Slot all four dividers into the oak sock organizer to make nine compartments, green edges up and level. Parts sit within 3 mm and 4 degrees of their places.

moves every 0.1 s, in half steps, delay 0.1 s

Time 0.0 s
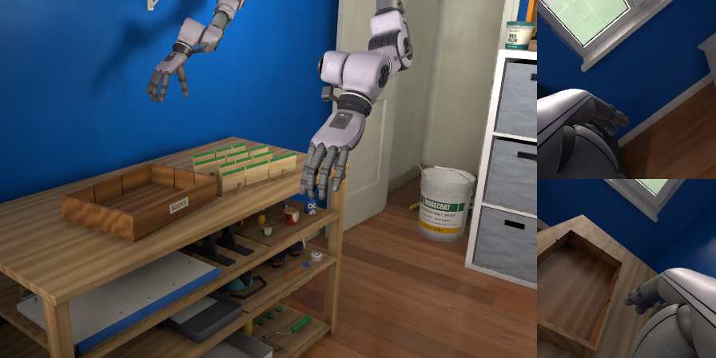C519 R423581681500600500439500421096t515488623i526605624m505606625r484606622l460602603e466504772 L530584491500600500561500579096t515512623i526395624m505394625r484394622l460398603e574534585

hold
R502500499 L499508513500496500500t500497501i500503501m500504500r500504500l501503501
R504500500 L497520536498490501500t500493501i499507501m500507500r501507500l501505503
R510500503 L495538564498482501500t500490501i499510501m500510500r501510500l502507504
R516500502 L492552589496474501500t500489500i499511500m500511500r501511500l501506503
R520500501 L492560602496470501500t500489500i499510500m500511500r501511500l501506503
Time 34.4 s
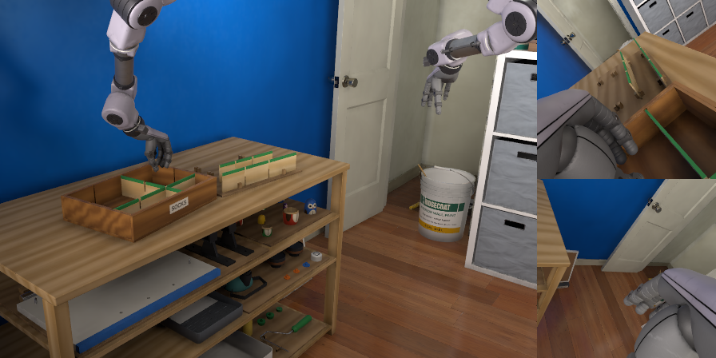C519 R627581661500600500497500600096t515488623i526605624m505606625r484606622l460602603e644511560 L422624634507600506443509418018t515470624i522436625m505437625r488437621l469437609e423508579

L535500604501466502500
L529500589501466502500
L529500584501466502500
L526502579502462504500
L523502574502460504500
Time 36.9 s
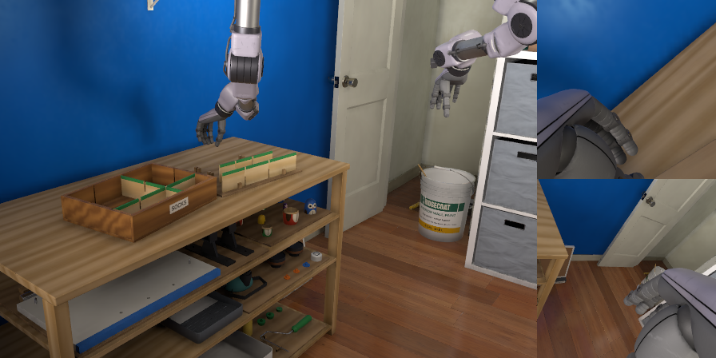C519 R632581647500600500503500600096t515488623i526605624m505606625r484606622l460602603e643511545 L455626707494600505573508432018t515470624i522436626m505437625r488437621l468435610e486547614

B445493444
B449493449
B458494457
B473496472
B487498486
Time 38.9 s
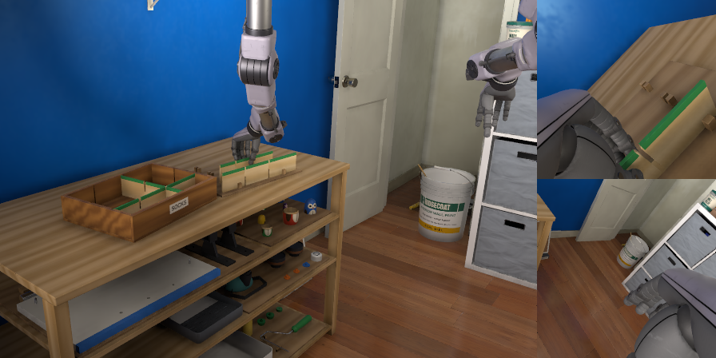C519 R643581595500600500525500597096t515488623i526605624m505606625r484606622l460602603e631511494 L484638693495600506555508417006t515465624i521444626m505444625r488443622l470445609e494546603

Lt500494500m500504500r500505500
Lt500491497i500505498m500501499r500505500l501503500
Lt502477490i499513495m500504497r500505500l501504500
L500498500t504465481i498521490m500508495
L500494500t505463479i498524488m500509495
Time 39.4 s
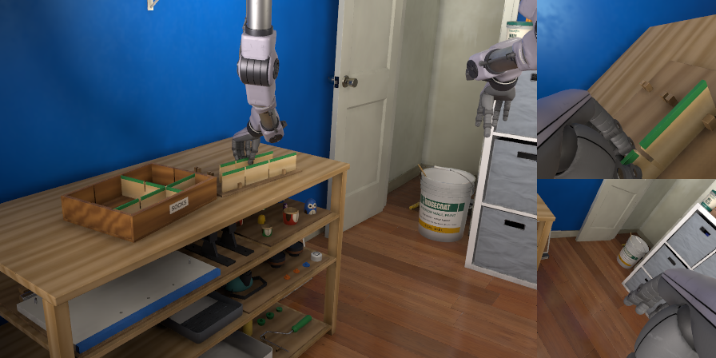C519 R643581595500600500525500597096t515488623i526605624m505606625r484606622l460602603e631511494 L484638693495600506555508417000t515461624i521446626m505448625r489451622l471450609e494546603

L500490500i498526487m500510495r501507497
L500480500t505466481
L501468499
L501452499
L500438500
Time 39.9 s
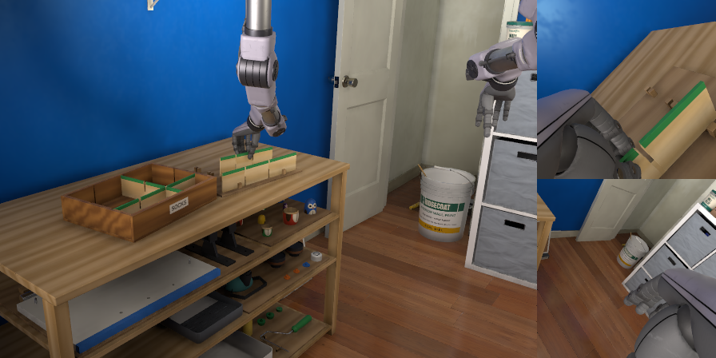C519 R643581595500600500525500597096t515488623i526605624m505606625r484606622l460602603e631511494 L484632692495600506555508417000t516460623i521446626m505449624r489452622l472451609e494547599

L499430501
L500434500
L501458501
L500486500
hold
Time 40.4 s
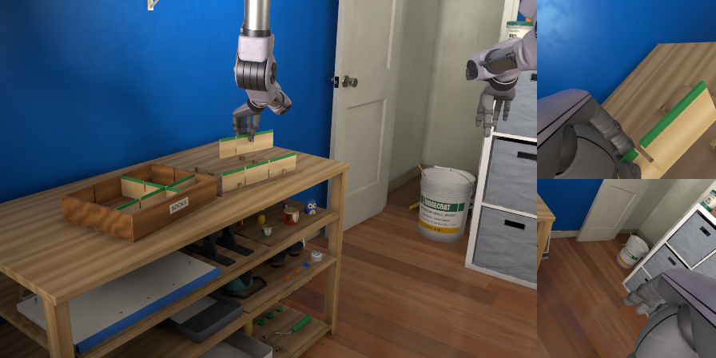C519 R643581595500600500525500597096t515488623i526605624m505606625r484606622l460602603e631511494 L484617693495600506555508417000t516460624i521446626m505449624r489452622l472451609e493547591

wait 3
L499500501
hold
L500498503
hold
Lr501507496
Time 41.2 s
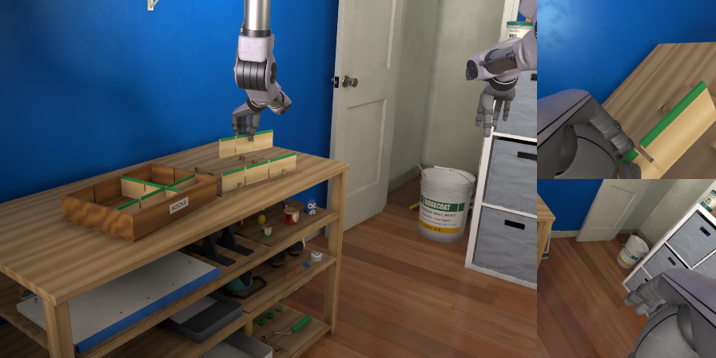C519 R643581595500600500525500597096t515488623i526605624m505606625r484606622l460602603e631511494 L484617693495600506555508417000t516460624i521446626m505449624r489452622l472451609e493547592

hold
L492500491500494500500
L478500474500486500500
L460500453500474500500
L440500433501462499500
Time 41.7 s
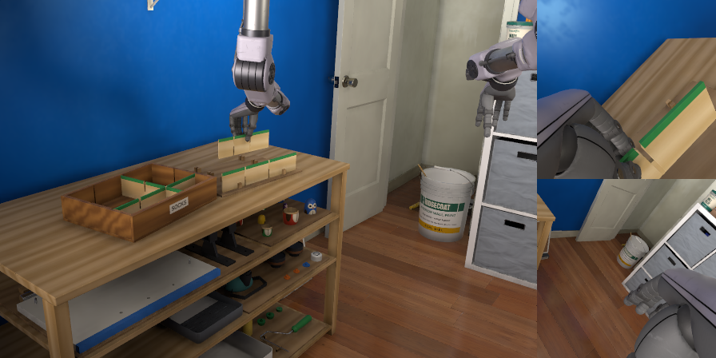C519 R643581596500600500525500597096t515488623i526605624m505606625r484606622l460602603e631511494 L481617689495600506562508422000t516460624i521446626m505449624r489452621l472451609e492547590

L429498421503456500500
L423498413503452500500
L425498414503450500500
L423498416501450501500
L423498416501450501500
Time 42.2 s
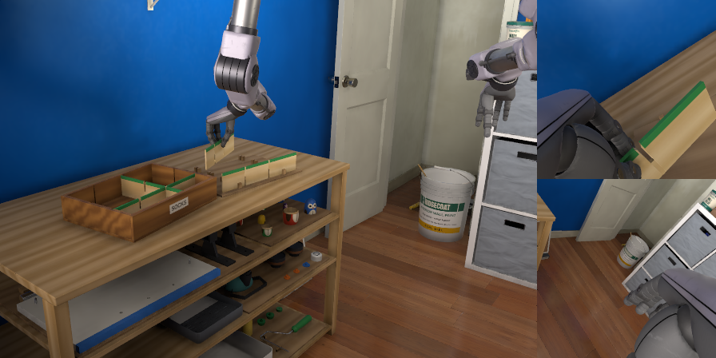C519 R643581595500600500525500597096t515488623i526605624m505606625r484606622l460602603e631510494 L461616666493600506589509456000t516460624i521446626m505449624r489452621l472451609e482546576

L425498414501450501500
L423498413501450501500i498526486m500508496
L422498414501450501500
L422498414500450503500
L423498416499452501500
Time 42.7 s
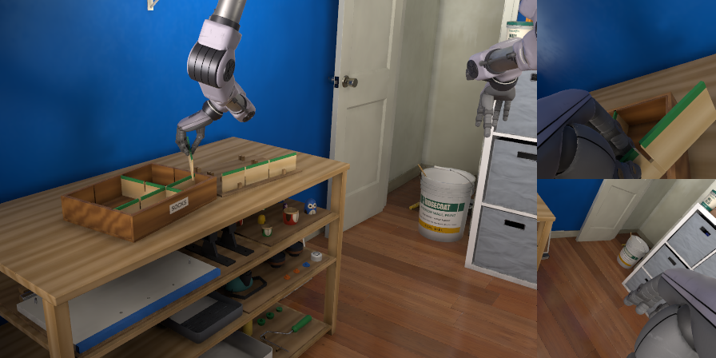C519 R643581595500600500525500597096t515488623i526605624m505606625r484606622l460602603e631510494 L439616642489599504599510503000t516460624i521446626m505449624r489452621l472451609e468540566

L423498416500450500500
L422498414501450501500
L425498414500450503500
L425498417500452503500
L427500423500454503500
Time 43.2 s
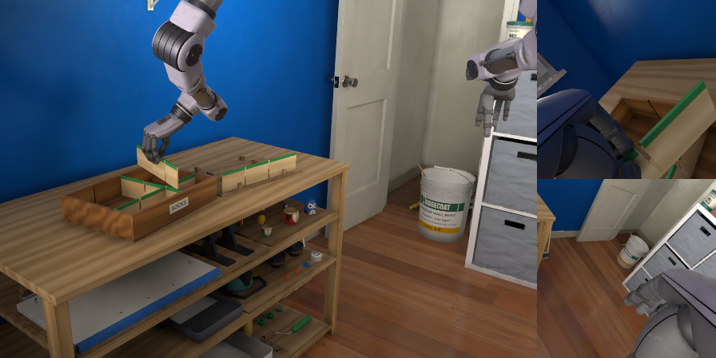C519 R643581595500600500525500597096t515488623i526605624m505606625r484606622l460602603e631510494 L418615619487599500587512548000t516460624i521446626m505449624r489452621l472451609e450530561

L432502424499456501500
L447510440500464500500
L465518461500476500500
L480516477499486501500t505466482i498526486
L492508491
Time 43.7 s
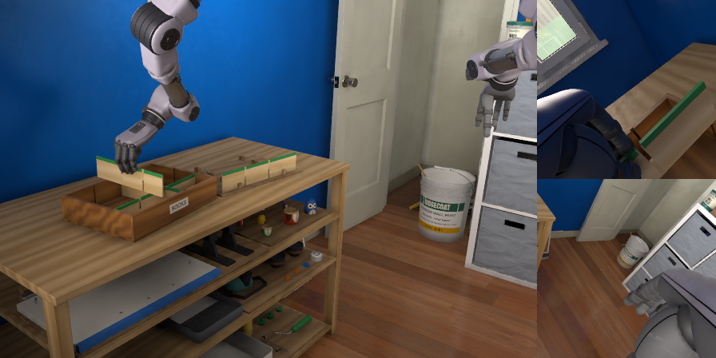C519 R643581595500600500525500597096t515488623i526605624m505606625r484606622l460602603e631510494 L403618602487599496567512573000t516460624i521446626m505449624r489452621l472451609e438521561

hold
hold
hold
L493500493500502500500
L486500486500504500500
L489502489
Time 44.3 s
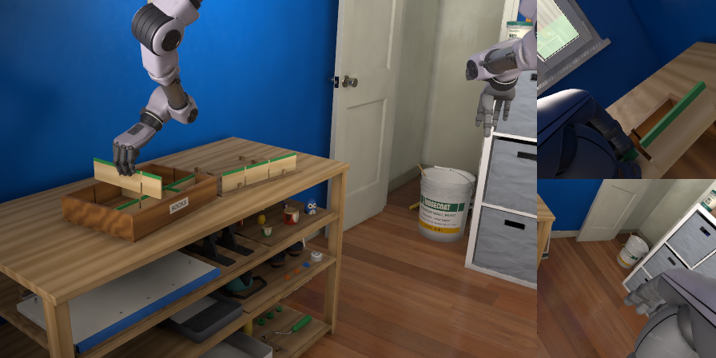C519 R643581596500600500525500597096t515488623i526605624m505606625r484606622l460602603e631511494 L402618601486599495567513573000t516460624i521446626m505449624r489453621l472451609e438521562

L497506497
L501510501
L500510500
L501506501500498500500
L504504504501496501500
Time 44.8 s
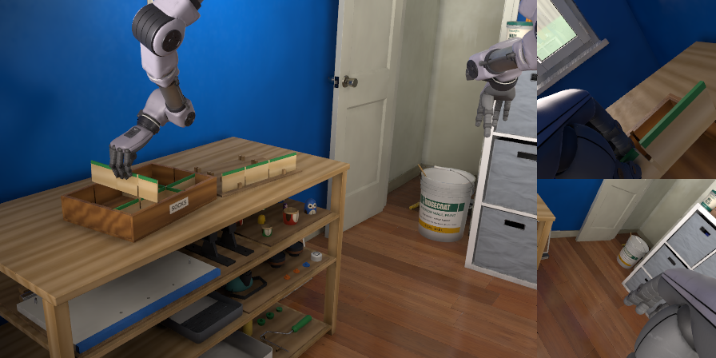C519 R643581596500600500525500597096t515488623i526605624m505606625r484606622l460602603e631511494 L401620600486599495568513573000t516460624i521446626m505449624r489453621l472451609e439522561

L501504501500500500500
L497504497500504500500
L494504497500502500500
L499506499500496500500
L500508500
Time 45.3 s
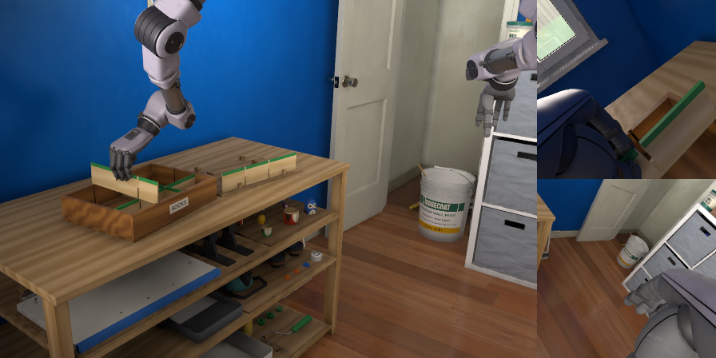C519 R643581595500600500525500597096t515488623i526605624m505606625r484606622l460602603e631511494 L401622600486599496568513573000t516460624i521446626m505449624r489453621l472451609e440523562

L501508499500500497500
L504506501500504497500
L504504504500504500500
L501504501500500500500
L497504497499496499500
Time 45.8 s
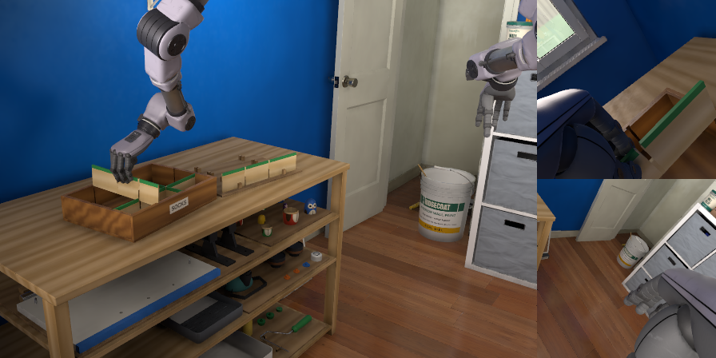C519 R643581595500600500525500597096t515488623i526605624m505606625r484606622l460602603e631511494 L401623600487599496568512572000t516460624i521446626m505449624r489453621l472451609e442524562

L499504499499498499500t504467482i498527485m500507496
L499504501
L500504500
hold
hold
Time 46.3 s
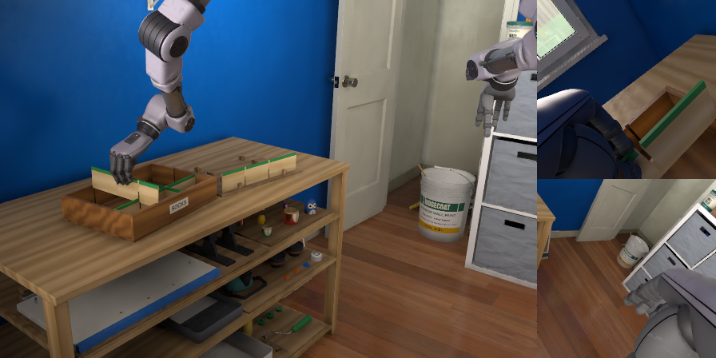C519 R643581596500600500525500597096t515488623i526605624m505606625r484606622l460602603e631511494 L401625600488599495567512573000t516460624i521447626m505449624r489453621l472451609e442525563

hold
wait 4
L497508500499502496500
L496520501497502491500
L497528500
L500530500
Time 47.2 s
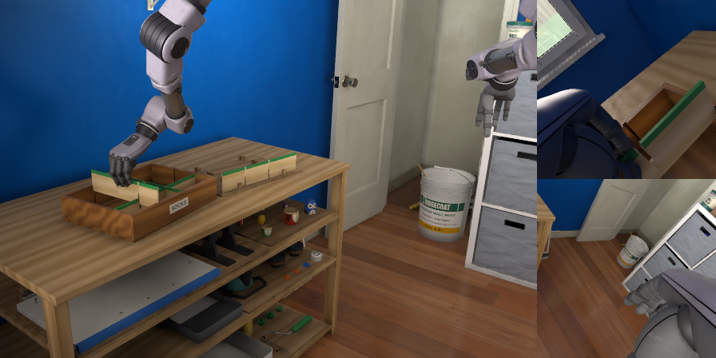C519 R643581595500600500525500597096t515488623i526605624m505606625r484606622l460602603e631511494 L401627600491599494568511573000t516460624i521447626m505449624r489453621l472451609e443526565

L500532500
L500532500
L500530500500500500500
L500524500
L500518500
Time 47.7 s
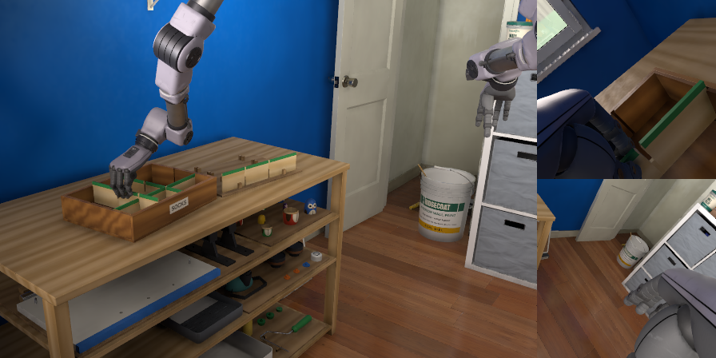C519 R643581595500600500525500597096t515488623i526605624m505606625r484606622l460602603e631511494 L401635600492599493568510573000t516460624i521447626m505449624r489453621l472451609e449532570

L500512500t503467482m500506497
L500506500
hold
L501504499
hold
Lt503474488i498521490m500505498r500505497
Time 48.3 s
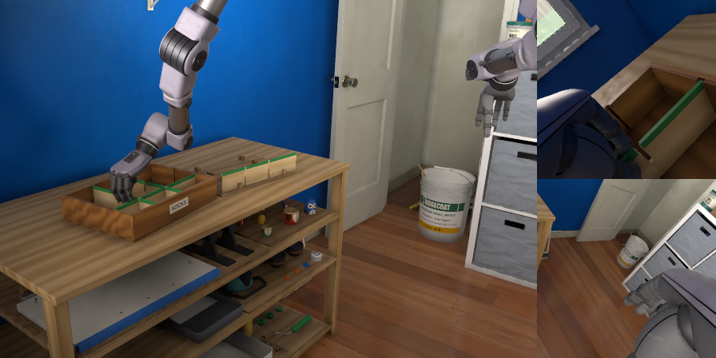C519 R643581596500600500525500597096t515488623i526605624m505606625r484606622l460602603e631511494 L401638600491599494568511573000t516461624i521447626m505449624r489453621l472451609e451534573

L501502499t501491497i499507497m500502499r500502499
Lt500501500i500499500m500499500r500499500
Ll500499500
L501500501i500499500m500499500r500499500l500498500
L500498500t500500499m500499500r500499500
L500492500t500502500i500498500m500497500r500497500l499496500
L500474500t500506500i501492499m500492500r499492500l499495500
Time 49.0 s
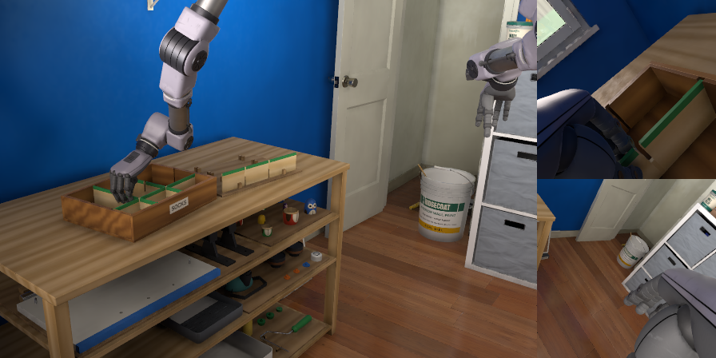C519 R643581596500600500525500597096t515488623i526605624m505606625r484606622l460602603e631511494 L401638600492599494568510573002t516463624i521444626m505447625r489451621l471450609e451534573

L500456500t499509500i501490498m500490500r499490500l498491500
L507446507500504500500t499506500i501493499l498488501
L522444517499512499500t500502500i500498500r499492501
L548458540499526499500m500499501
L571476559501538499500
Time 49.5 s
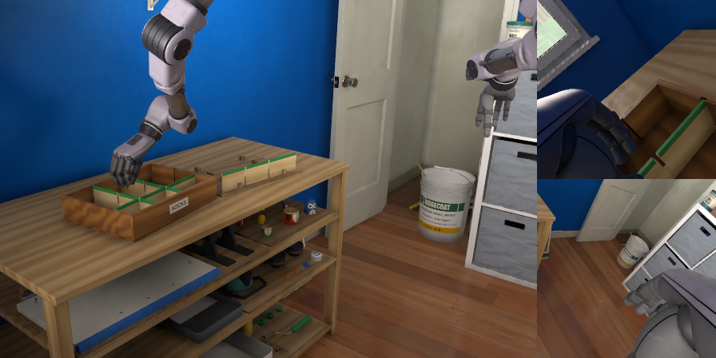C519 R643581595500600500525500597096t515488623i526605624m505606625r484606622l460602603e631510494 L404625603491599494573511568019t515471624i522436625m505437625r488439622l468436610e444527564

L590490572501546499500r500498500
L595498577500550500500
L594502579499550499500
L594502579500552497500
L594502579501552499500
